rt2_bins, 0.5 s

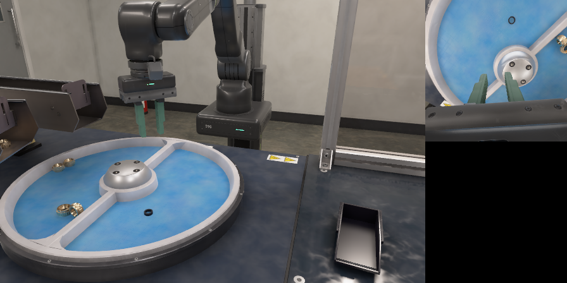R 703 -9 990, -1 0 -100, 73 -68 0, 29. Camera 1282 339 1232, -87 -31 -38, -33 94 -1

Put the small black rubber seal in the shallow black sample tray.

0 190 150 73 129 129 190 187
